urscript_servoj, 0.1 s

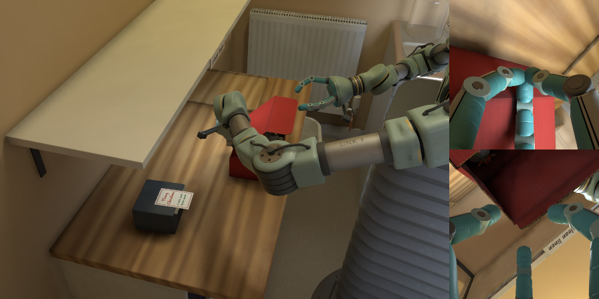R joints 21 51 -56 137 3 -46 48, 452 -99 176, 78 58 -24, -4 42 91, 54, tips 0 -35 147, 31 18 146, -30 17 146. L joints 65 26 -76 75 97 -62 -129, 625 39 77, 25 -52 -81, 94 -5 33, 0, tips 0 9 146, 6 -4 146, -8 -4 146. Torso joints 469. Base. Camera 151 979 886, 36 -68 -64, -88 -47 1
servoj([0.3722, 0.8988, -0.9712, 2.3966, 0.0443, -0.8048, 0.8333]) # right
rq_move(158) # right
set_thumb([0.000, -0.035, 0.147]) # right
set_index([0.031, 0.018, 0.146]) # right
set_middle([-0.030, 0.017, 0.146]) # right
servoj([1.1390, 0.4501, -1.3294, 1.3156, 1.6861, -1.0785, -2.2462]) # left
rq_move(255) # left
set_thumb([0.000, 0.009, 0.146]) # left
set_index([0.006, -0.004, 0.146]) # left
set_middle([-0.008, -0.004, 0.146]) # left
set_torso([0.469])
set_base([0.000, 0.000, 0.0000])

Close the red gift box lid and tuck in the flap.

servoj([0.4476, 0.9242, -0.9410, 2.4703, 0.1684, -0.6984, 0.8817]) # right
rq_move(156) # right
set_thumb([0.000, -0.036, 0.147]) # right
set_index([0.032, 0.018, 0.146]) # right
set_middle([-0.030, 0.018, 0.146]) # right
servoj([1.1382, 0.4501, -1.3292, 1.3157, 1.6846, -1.0781, -2.2477]) # left
set_thumb([0.000, 0.007, 0.146]) # left
set_index([0.003, -0.002, 0.145]) # left
set_middle([-0.004, -0.004, 0.145]) # left
set_base([0.000, 0.000, -0.0002])
